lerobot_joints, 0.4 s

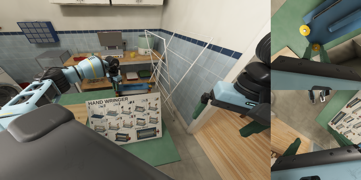R joints 102 29 -62 116 -76 115 -90, 345 -116 1193, 0 0 -100, 0 100 0, 110. L joints 91 54 -81 75 -96 91 11, 527 425 997, -3 2 -100, -16 -99 -1, 25. Torso joints 504. Base. Head 27 40. Camera 106 39 1439, 68 35 -64, 45 -89 0
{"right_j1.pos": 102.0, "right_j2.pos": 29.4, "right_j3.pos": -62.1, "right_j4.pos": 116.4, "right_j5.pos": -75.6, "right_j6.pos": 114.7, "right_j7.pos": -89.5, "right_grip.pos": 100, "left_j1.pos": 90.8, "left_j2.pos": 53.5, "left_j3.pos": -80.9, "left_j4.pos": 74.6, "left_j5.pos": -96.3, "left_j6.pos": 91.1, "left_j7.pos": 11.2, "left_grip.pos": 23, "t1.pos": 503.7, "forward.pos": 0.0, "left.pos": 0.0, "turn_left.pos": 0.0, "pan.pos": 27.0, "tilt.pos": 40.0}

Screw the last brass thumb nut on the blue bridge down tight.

{"right_j1.pos": 102.0, "right_j2.pos": 29.4, "right_j3.pos": -62.1, "right_j4.pos": 116.2, "right_j5.pos": -75.7, "right_j6.pos": 114.7, "right_j7.pos": -89.7, "right_grip.pos": 100, "left_j1.pos": 90.9, "left_j2.pos": 53.2, "left_j3.pos": -81.1, "left_j4.pos": 74.2, "left_j5.pos": -96.3, "left_j6.pos": 90.5, "left_j7.pos": -37.9, "left_grip.pos": 16, "t1.pos": 503.6, "forward.pos": 0.1, "left.pos": -0.1, "turn_left.pos": 0.0, "pan.pos": 27.0, "tilt.pos": 39.9}
